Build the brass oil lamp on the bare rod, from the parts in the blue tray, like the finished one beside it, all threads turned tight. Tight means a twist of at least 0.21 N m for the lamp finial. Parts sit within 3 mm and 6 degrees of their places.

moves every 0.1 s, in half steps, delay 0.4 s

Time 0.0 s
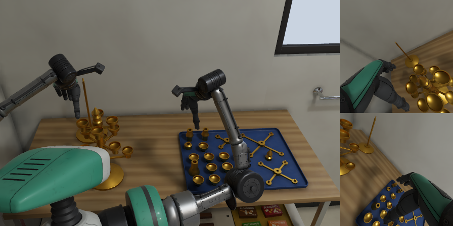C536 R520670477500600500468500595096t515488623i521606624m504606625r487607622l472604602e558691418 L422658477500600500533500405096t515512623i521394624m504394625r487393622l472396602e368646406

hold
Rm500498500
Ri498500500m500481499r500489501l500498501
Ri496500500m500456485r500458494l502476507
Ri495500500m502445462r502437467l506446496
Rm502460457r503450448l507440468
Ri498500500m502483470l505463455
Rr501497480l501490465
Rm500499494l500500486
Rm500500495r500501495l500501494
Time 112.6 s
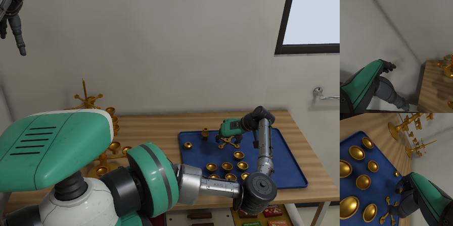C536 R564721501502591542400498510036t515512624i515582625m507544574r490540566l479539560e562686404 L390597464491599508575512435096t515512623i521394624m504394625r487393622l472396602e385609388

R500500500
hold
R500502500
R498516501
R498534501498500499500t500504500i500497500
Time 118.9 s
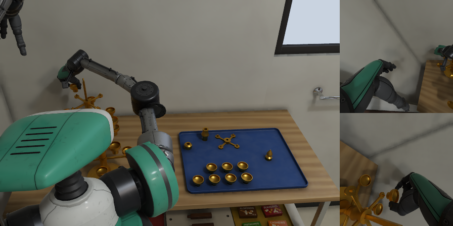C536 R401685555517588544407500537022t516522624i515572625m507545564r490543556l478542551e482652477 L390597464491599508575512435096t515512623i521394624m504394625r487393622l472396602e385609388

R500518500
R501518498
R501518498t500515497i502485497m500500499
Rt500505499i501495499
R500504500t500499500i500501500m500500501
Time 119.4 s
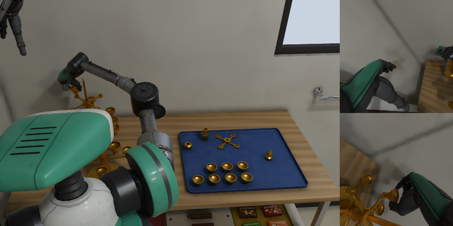C536 R401688556518588544407500537022t516522624i515572625m507545564r490543556l478542551e482654477 L390597464491599508575512435096t515512623i521394624m504394625r487393622l472396602e385609388

Rt500499500i500501500m500500501
Rt500498500i500501500
Rt500498500i500502500
Rt500494500i500505500m500500501r500499501l500499501
Rt500492500i500507500m500499505r500497503l500500503
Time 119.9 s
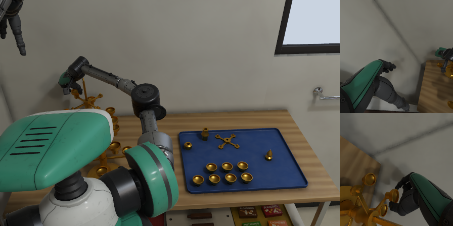C536 R401692556518588544407500537023t515521624i515574625m507545563r490543556l478542551e482655477 L390597464491599508575512435096t515512623i521394624m504394625r487393622l472396602e385609388

Rm500500506r500498506l500499504
Rm500500506r500499504l501498506
Rm500500505r500500503l501498504
Rm500499504r500500502l500500502
Rr500500502l500500502
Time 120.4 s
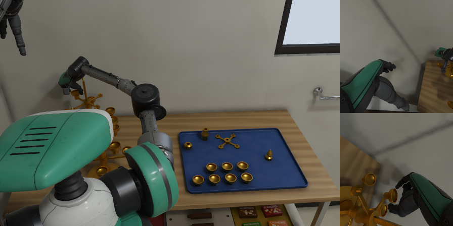C536 R401692556518588544407500537032t515515624i515580625m507544566r490541557l478542552e482655477 L390597464491599508575512435096t515512623i521394624m504394625r487393622l472396602e385609388

Rr500500502
Rr500500502
Rr500500502l501499501
Rr500500502
R500494500
R500476500
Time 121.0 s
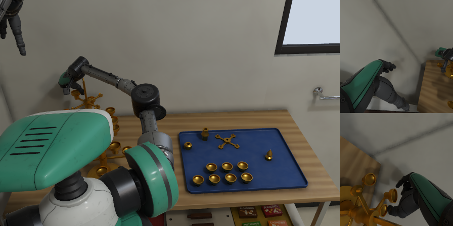C536 R401692556518588544407500537037t515511624i515582625m507543574r490540564l478540559e482655477 L390597464491599508575512435096t515512623i521394624m504394625r487393622l472396602e385609388

R499450498e489476495
R499422498e484466490
R505404497e482462489
R529416493496502501500e508468492
R560442491491504502500
R590472488486506505500
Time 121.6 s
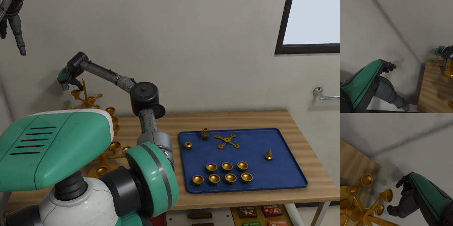C536 R401687556518588544407500537037t515511624i515582625m507543574r490540566l479539560e481653477 L390597464491599508575512435096t515512623i521394624m504394625r487393622l472396602e385609388

R607494485484508506500
R614506484483508508500
R614506482483508508500e601512491
R614508482481508508500e595512484
R615508480481508508500
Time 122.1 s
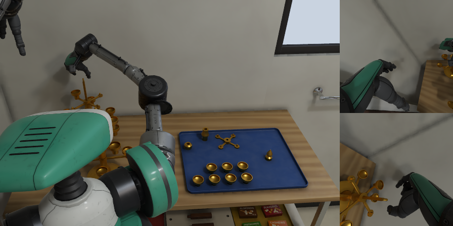C536 R411670553517590539408500539037t515511624i515582625m507543574r490540566l479539560e488647476 L389597464491599508575512435096t515512623i521394624m504394625r487393622l472396602e385609388

R612514476483508508500
R607520470484508506500
R600530458484508506500
R594540448483508508500
R589544443483508508500
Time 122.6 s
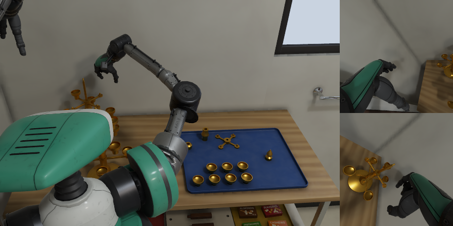C536 R443672548511597523411500546037t515511624i515582625m507543574r490540566l479539560e514650473 L390597464491599508575512435096t515512623i521394624m504394625r487393622l472396602e385609388

R589546443483508508500
R589546443483508508500
R589548443483508508500
R588546442483506508500
R588546442485506509500
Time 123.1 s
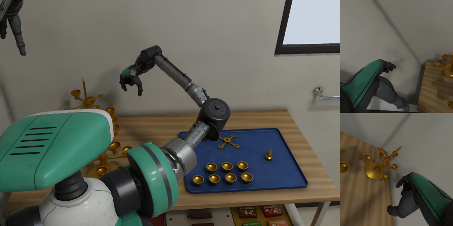C536 R468682535505599510414500552037t515511624i515582625m507543574r490540566l479539560e537660462 L390597464491599508575512435096t515512623i521394624m504394625r487393622l472396602e385610388

R589546443485508510500e545542423
R589546443485508510500e539544421 Le500500500
R589546443485506510500e530542423
R588542442485506509500e525534422
R590550441485508509500e517536426
